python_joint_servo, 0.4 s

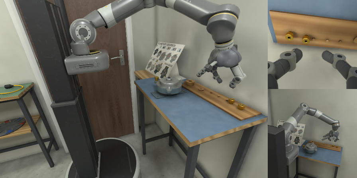R joints -7 63 -60 90 -74 -74 21, 689 -282 127, 38 10 -92, -19 98 3, 38, tips 0 -32 176, 30 125 157, 0 30 178, -30 119 162. Torso joints 863. Camera 176 -758 372, 15 90 -41, 98 -19 -7
arm.servo_j([-0.130, 1.099, -1.050, 1.565, -1.295, -1.298, 0.366])
arm.gripper.move(0.038)
arm.move_thumb(0.000, -0.032, 0.176)
arm.move_index(0.030, 0.125, 0.157)
arm.move_middle(0.000, 0.030, 0.178)
arm.move_ring(-0.030, 0.119, 0.162)
torso.move(0.863)

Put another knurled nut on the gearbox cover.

arm.servo_j([0.126, 1.227, -0.946, 1.186, -1.295, -1.452, 0.234])
arm.gripper.move(0.039)
arm.move_index(0.030, 0.126, 0.157)
arm.move_ring(-0.030, 0.124, 0.157)
